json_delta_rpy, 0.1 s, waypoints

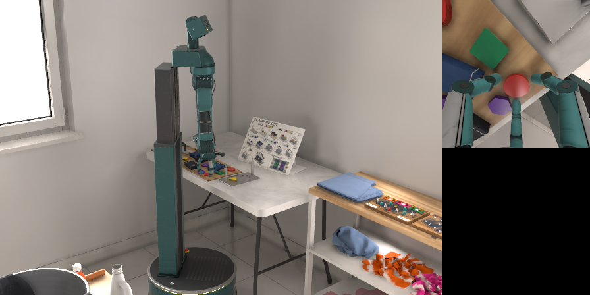R 63 236 26, 0 0 -100, -55 -84 1, 61, tips 0 -39 153, 34 19 152, -33 19 152. Base. Camera 601 -2987 1288, -13 94 -32, 99 14 0

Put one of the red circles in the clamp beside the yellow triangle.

{"arm": {"position": {"x": 0.0, "y": 0.0, "z": -2.8}, "rotation": {"roll": 0.1, "pitch": 0.0, "yaw": -0.2}, "thumb": {"thumb_x": 0.0, "thumb_y": -0.1, "thumb_z": 0.0}, "index": {"index_x": 0.4, "index_y": 0.1, "index_z": -0.1}, "middle": {"middle_x": -0.2, "middle_y": -0.1, "middle_z": -0.1}}, "base": {"forward": -0.2, "left": 0.0, "turn_left": 0.0}}
